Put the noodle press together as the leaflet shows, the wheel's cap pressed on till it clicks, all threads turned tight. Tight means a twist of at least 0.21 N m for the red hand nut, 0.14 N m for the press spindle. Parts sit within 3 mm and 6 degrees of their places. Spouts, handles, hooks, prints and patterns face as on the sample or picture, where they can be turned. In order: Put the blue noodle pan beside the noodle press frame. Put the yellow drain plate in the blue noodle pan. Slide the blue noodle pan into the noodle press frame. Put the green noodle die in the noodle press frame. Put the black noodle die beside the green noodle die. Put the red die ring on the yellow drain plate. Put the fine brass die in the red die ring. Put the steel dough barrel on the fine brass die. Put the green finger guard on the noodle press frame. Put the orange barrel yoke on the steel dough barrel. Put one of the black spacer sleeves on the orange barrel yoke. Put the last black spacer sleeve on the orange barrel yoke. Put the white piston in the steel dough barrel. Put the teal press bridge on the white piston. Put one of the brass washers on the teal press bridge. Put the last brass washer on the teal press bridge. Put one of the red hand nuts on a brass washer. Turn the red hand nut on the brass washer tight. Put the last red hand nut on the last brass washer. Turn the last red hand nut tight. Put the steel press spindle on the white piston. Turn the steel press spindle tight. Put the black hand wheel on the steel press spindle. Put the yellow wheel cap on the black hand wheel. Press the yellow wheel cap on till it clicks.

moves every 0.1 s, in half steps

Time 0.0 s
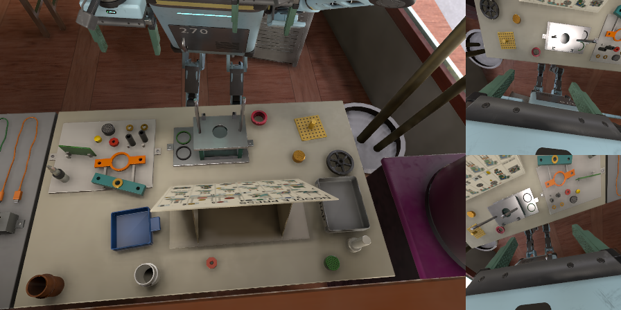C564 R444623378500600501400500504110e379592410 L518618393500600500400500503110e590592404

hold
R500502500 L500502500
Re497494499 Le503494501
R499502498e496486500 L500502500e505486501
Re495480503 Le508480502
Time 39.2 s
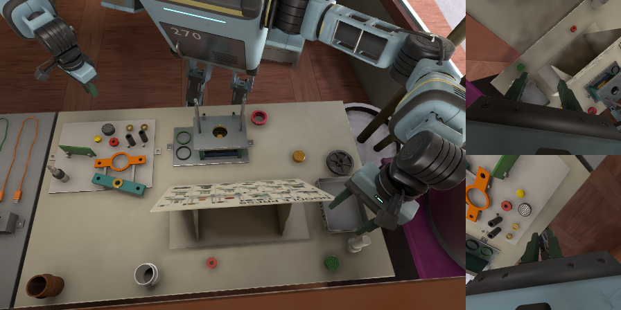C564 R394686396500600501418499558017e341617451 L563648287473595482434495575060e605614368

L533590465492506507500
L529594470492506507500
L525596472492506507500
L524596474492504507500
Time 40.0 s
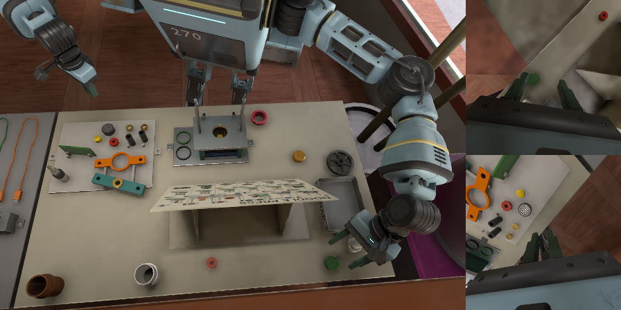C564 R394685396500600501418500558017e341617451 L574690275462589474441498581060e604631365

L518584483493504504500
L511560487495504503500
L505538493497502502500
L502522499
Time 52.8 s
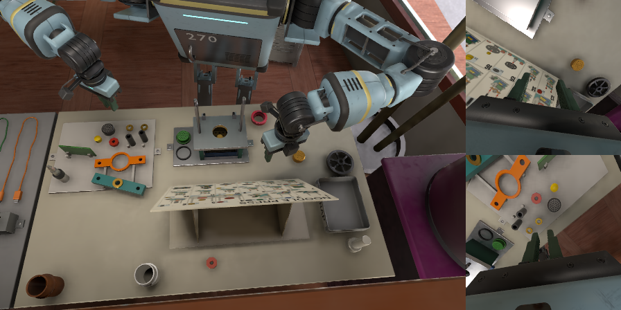C564 R415685381500600501410499544017e354618427 L541684344500600500591500541054e614620371

B494525562
B495521553
B497516540
B498509523
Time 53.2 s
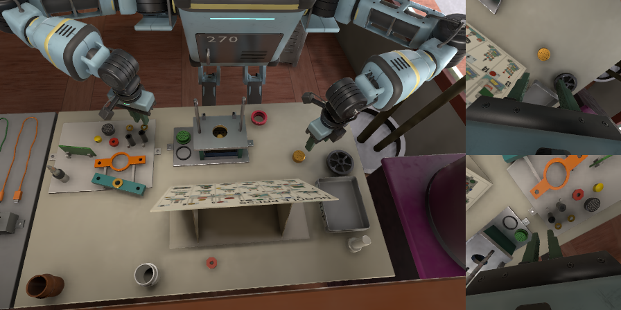C564 R438685370499600501404499528017e370618405 L569684354499600500583501556054e636620393

hold
hold
hold
hold
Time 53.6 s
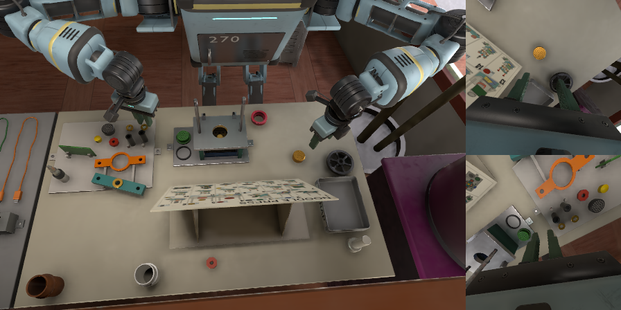C564 R439685370500600501404500527017e371618403 L570684355500600500582500557054e637620395

hold
hold
hold
R488506503497498499500
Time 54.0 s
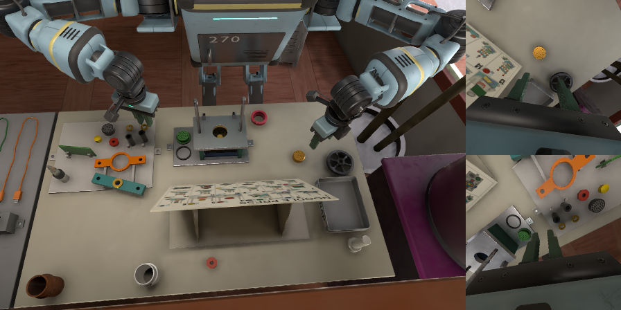C564 R439685370500600501404500527017e372618403 L570684355500600500582500557054e637620395

R474512503496494500500
R451520503493488500500
R429526502488484500525
R412528504484480500500
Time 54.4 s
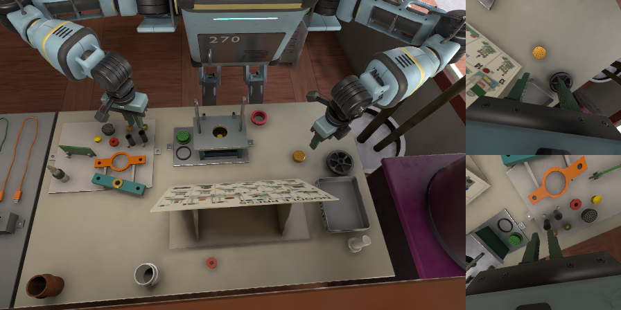C564 R429689370501600495402501519022e366626417 L571684355500600500582500557054e637620395

R405528511482478501538
R405532523483478503500
R410536529484480505500
R422540533484480505500
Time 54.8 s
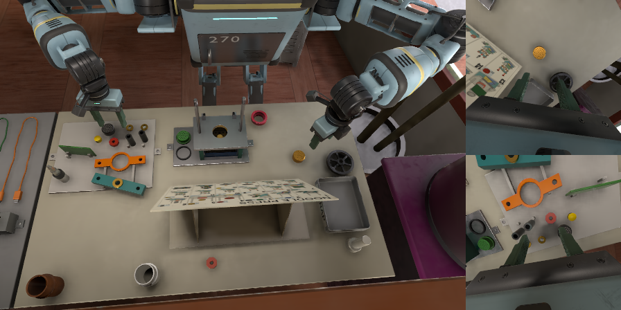C564 R409697374502599483400502503060e364640447 L570684355500600500582500557054e637620395

R439544535486482504500
R460538528490488503500
R479526515495492503500e507486533
R490518506e498476513
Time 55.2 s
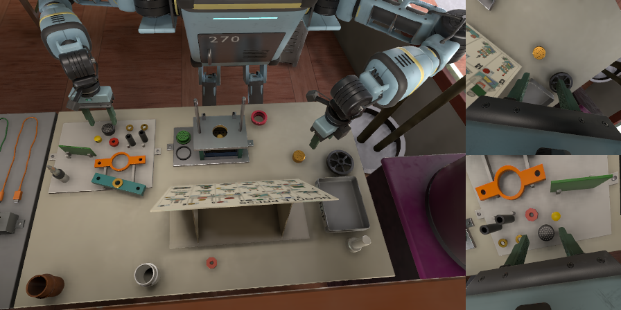C564 R399704380502597475400500492060e368642464 L570684355500600500582500557054e637620395

R497514502e497484502
Re495486496
R500502500499500498500
hold
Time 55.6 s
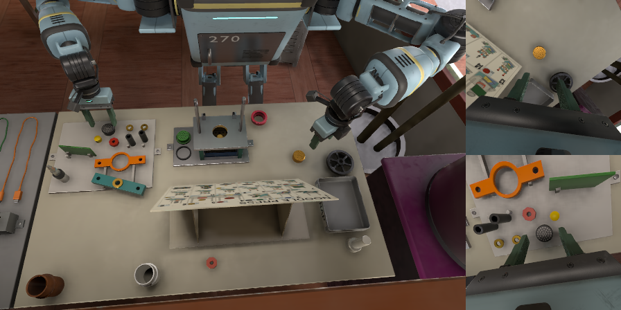C564 R399706381502597475400500492060e368639464 L570684355500600500582500557054e637620395

R502500499
hold
hold
hold
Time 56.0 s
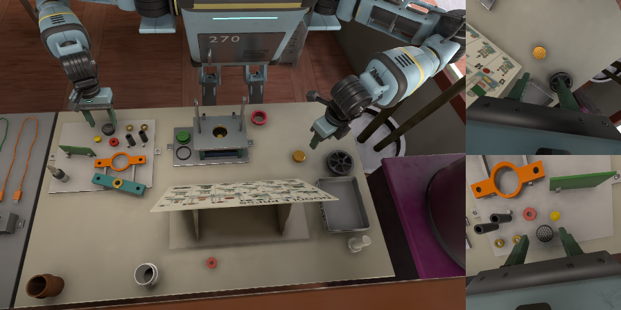C564 R399706380503597475400501492060e368639464 L570684355500600500582500557054e637620395

R500508500
R501518502
R501528502e495480487
R501536502e490474483
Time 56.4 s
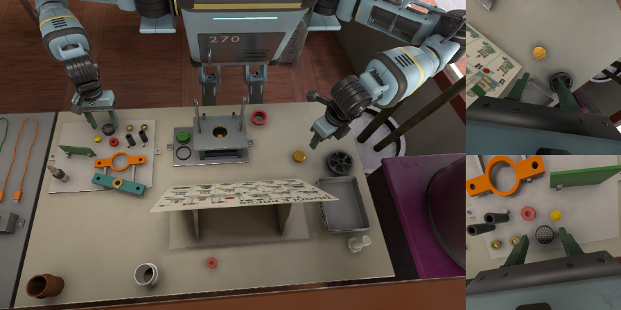C564 R399711381503597475400501492060e367637462 L570684355500600500582500557054e637620395

R501532502e493484481
R500522500e495490484
Re498494492
R500502500
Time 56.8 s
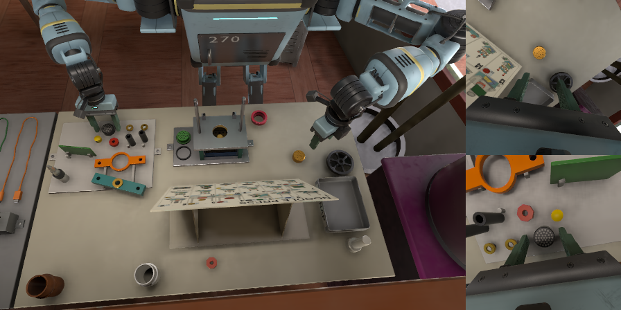C564 R399715381503597475400501492060e366634459 L570684355500600500582500557054e637620395

R500500500
R500500500500500500460
R500500500500500500460
R500500500500500500460
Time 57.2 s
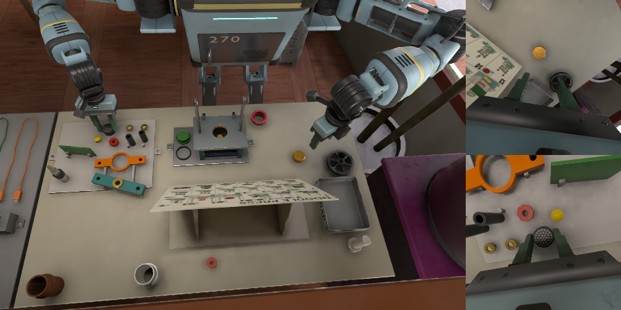C564 R399715381503597475400501492040e366634459 L570684355500600500582500557054e637620395

R500500500500500500460
hold
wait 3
R500492500
R502482499
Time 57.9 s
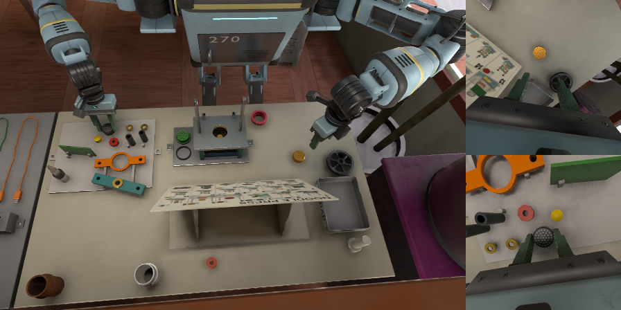C564 R399714381503597475400501492039e366634459 L570684355500600500582500557054e637620395

R508464493501494502500
R518448483501486502500
R539438468500478500500
R562438455502474499500
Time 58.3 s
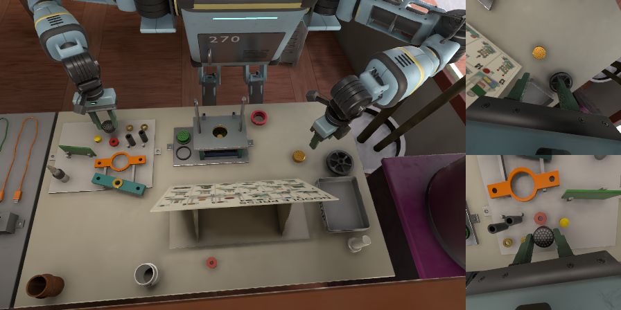C564 R405702376505597476402500480039e365633456 L570684355500600500582500557054e637620395

R579452452503474501500
R589470453501474502500
R596488458500472500500
R601500462499472498500
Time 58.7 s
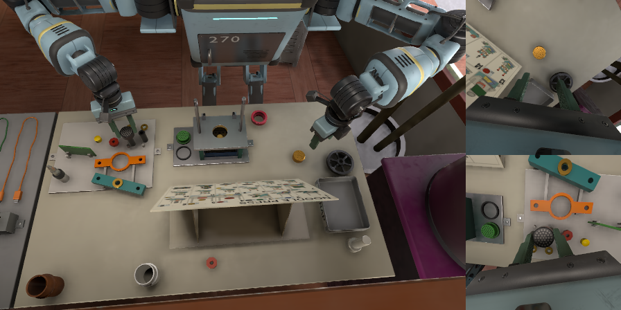C564 R425697366509597478408500460039e363631432 L570684355500600500582500557054e637620395

R602512469499474498500
R603522475499474498500e533490373
R604528479499472498500e542490376
R599528484499472498500e550502388
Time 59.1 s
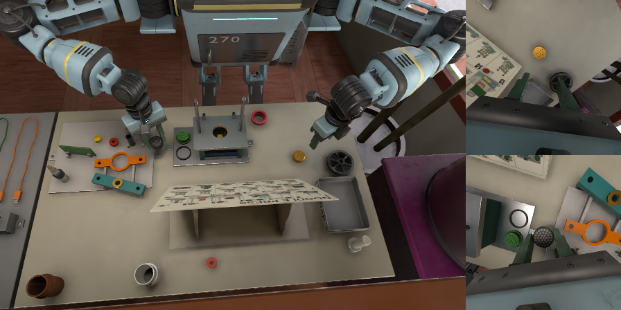C564 R448702361514597480419500442039e370629405 L571684355500600500582500557054e637620395

R594534494499476498500e554514402
R584534498499478498500e555516415
R558528501499484498500e541516444
R533522502499490498500e524512470
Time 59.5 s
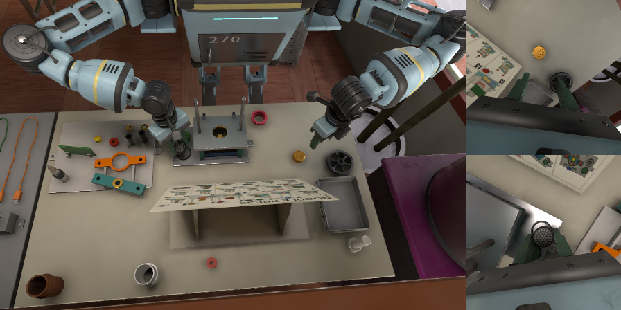C564 R463709360517597482428500431039e381632386 L571684355500600500582500557054e637620395

R514516501
R504514500
hold
R500502500
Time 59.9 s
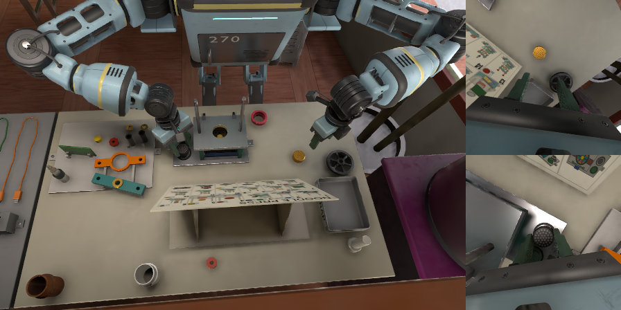C564 R465711360518597482428500430039e383634384 L570684355500600500582500557054e637620395

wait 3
R500502500
R500506500
R500510500501500502500
R500512500
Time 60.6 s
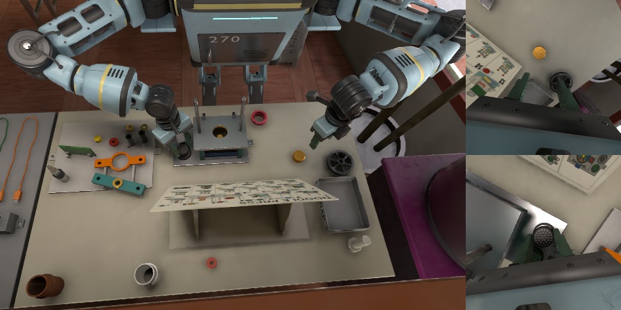C564 R465712360518597482428500430039e383635384 L570684355500600500582500557054e637620395

R500512500
R500510500
R500510500
R500508500
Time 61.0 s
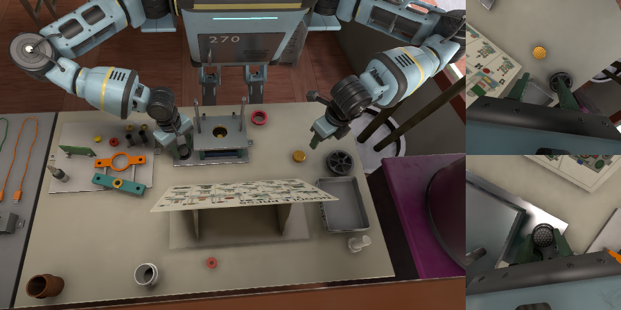C564 R465715360517597482428500430039e384636383 L570684355500600500582500557054e637620395

hold
hold
R500500500500500500514
hold
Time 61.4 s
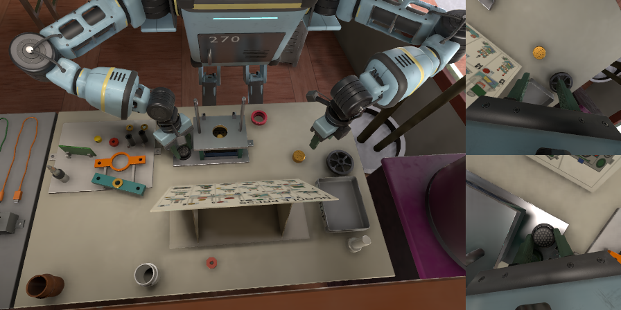C564 R465715360518597482428500430047e384636384 L571684355500600500582500557054e637620395

hold
hold
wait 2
R500494500 L492504509503502501500
R500486500 L480510521505504501500
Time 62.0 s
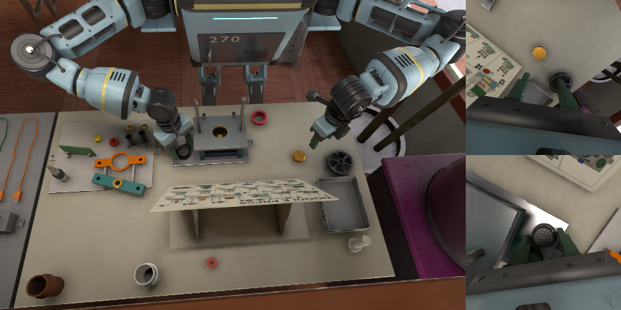C564 R465715360517597482428500430053e384636384 L570685356500600501583500556054e637620395

R500474500 L462520538511508503500
R496462498500502500500 L448526553516514504506
R484454488505510501500 L439532566517516506500
R468450477509518504500 L431534572520516507516
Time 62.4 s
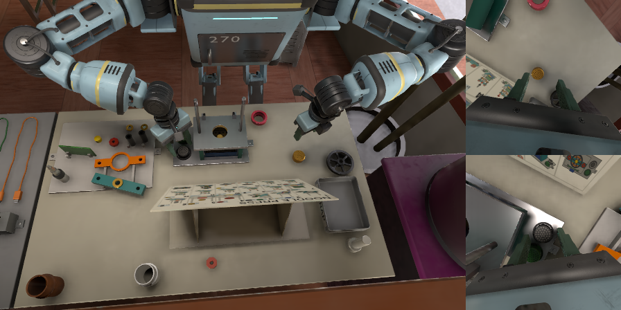C564 R463707359516597483426501433053e382632385 L559690367497599511588497548054e632624389

R451452464512524505500 L429534573521516509500e458522460
R440456456515526505500e486470520 L429534573519516510525e457524462
R437458451513528506500 L429536573519516510500e453534463
R436460449512528509500 L431534572520516511500e449540465
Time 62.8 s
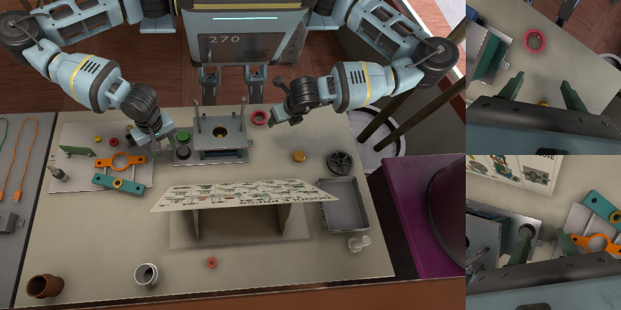C564 R451697350510599490414503448053e379626390 L543698383493596527593496537079e622630380

R435462452512528509500 L435532568519516510500
R435462452511528507500 L444528558517514509500
R442464455511526507500 L460522542511508507500
R451470464509520508500 L477518525507504505500
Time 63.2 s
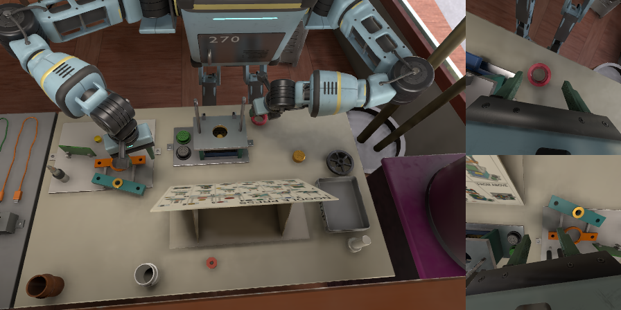C564 R438689340503600498405502467053e378623390 L531705395491592539596498527079e613638374

R466478473504514507500 L488514511
R481488483502510503500 L496512505501502502500
R492494493
L500502500
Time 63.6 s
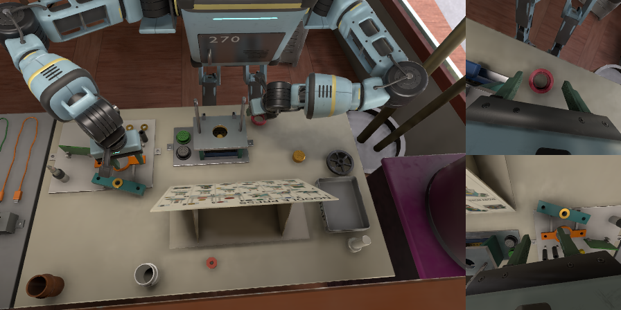C564 R432685336500600501403500475053e379622390 L529707397490591541597499525079e611641374

hold
R500502500
hold
hold
hold
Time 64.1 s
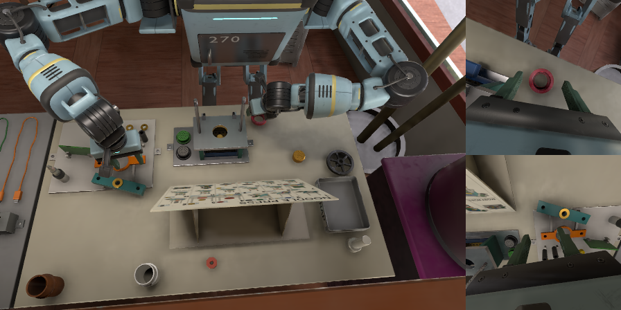C564 R432685336500600501403500475053e379622390 L529707397490591541597499525079e611641374

L500510500
L499520498
L499528498
L500534500
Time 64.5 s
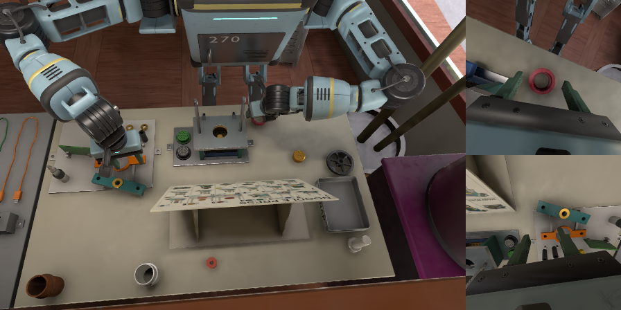C564 R432685336500600501403500475053e379622390 L529711397490591541597499525079e611643374

L502530499
L500522500e497506499
L500512500
hold
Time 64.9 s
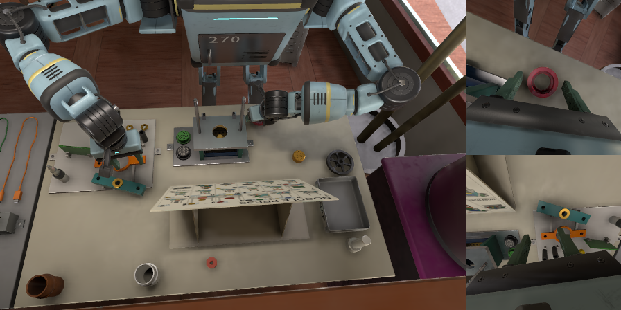C564 R432685336500600501403500475053e379622390 L529716397490591541597499525079e610645374

hold
L500500500500500500460
L499500498500500500460
L499500498500500500460
